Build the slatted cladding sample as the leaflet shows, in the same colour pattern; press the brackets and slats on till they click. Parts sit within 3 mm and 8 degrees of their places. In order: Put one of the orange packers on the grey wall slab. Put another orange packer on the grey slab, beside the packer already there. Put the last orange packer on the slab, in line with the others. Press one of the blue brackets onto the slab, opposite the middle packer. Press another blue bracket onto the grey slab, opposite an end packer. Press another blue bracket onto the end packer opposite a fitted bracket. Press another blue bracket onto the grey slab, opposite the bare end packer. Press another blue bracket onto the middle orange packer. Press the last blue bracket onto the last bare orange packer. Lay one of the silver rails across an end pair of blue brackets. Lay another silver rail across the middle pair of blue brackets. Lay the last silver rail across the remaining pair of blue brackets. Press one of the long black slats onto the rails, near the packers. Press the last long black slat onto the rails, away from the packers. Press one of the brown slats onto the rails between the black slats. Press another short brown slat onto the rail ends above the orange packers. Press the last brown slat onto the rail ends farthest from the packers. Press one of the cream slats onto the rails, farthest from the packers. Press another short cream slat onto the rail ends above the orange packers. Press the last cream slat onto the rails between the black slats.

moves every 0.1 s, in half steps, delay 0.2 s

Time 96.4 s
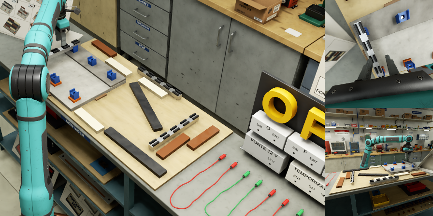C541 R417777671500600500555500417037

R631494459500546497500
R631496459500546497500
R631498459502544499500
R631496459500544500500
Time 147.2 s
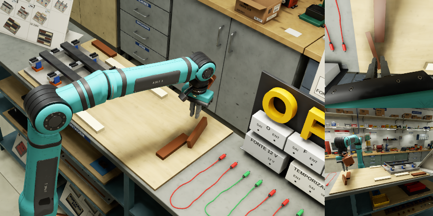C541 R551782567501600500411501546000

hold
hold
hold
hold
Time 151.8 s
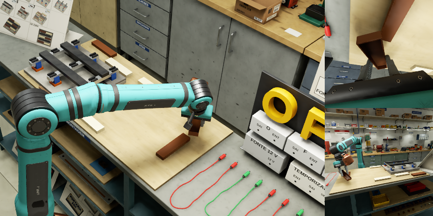C541 R556793565506595531402501517037

R444474521462472503500
R445476520461470501500
R445480520461472501500
R445482520462472498500
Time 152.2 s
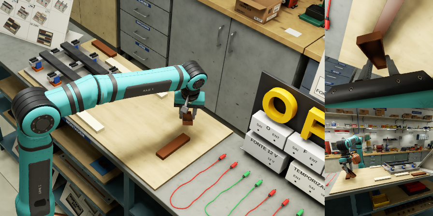C541 R547788568501599510400501501037

R445484520460472497500
R445486520461472494500
R445490520462472493500
R445492520464472492500
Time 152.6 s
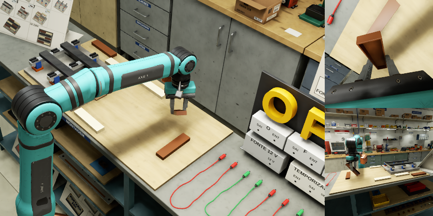C541 R538786572502599488401500484037

R446494517463472490500
R446496517462472488500
R447498519463472487500
R447500519465472486500
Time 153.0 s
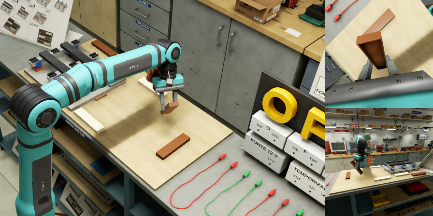C541 R529785575511594468405501468037

R447502519467472485500
R447504519467472482500
R447506519467472482500
R447508519467472479500
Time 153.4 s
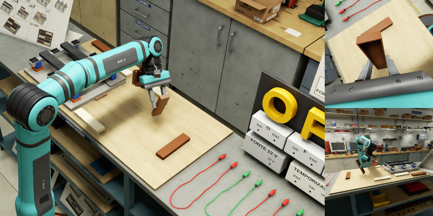C541 R520785578526584452412500453037

R449508518469472478500
R449510518471472477500
R452510515473472477500
R465506510481480484500
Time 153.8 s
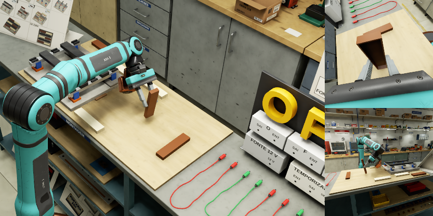C541 R512787582544570443421500439037

R481502504
hold
hold
R499498498500500500500
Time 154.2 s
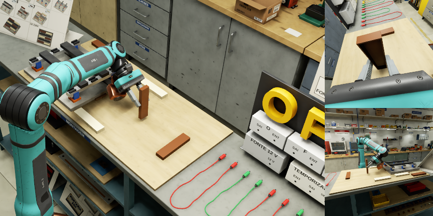C541 R506788584556559442428500431037

hold
R499502498
R500510497
R500514497
R500514497
R499510498
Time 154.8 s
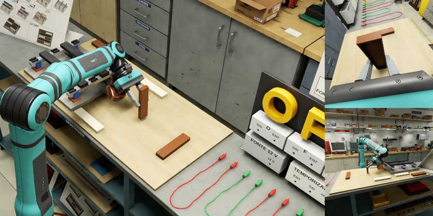C541 R506789584556559442428500431037

R499508498
hold
hold
R500500497500500500523
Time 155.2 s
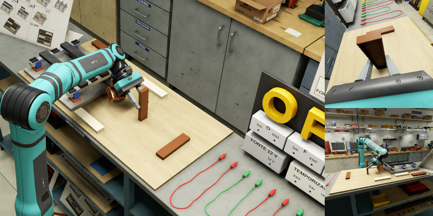C541 R506791584556559442428500431037

hold
hold
hold
R500492497506500505500
